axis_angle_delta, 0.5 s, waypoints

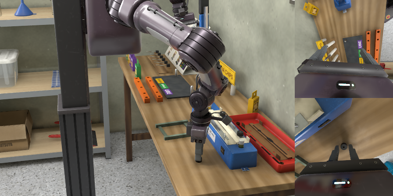R 297 -256 27, 0 0 -100, -44 -90 0, 32. L 412 303 281, 19 -11 -98, -94 27 -22, 110. Base. Camera -105 -1372 726, 18 91 -38, 98 -20 -1

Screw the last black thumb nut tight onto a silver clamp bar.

right position: 0.0 -0.1 -1.2; rotation: 0.02 -0.31 0.95 0.4
left position: 0.0 0.1 0.0; rotation: 0.33 -0.93 -0.16 0.2
base: 0.0 0.0 0.0
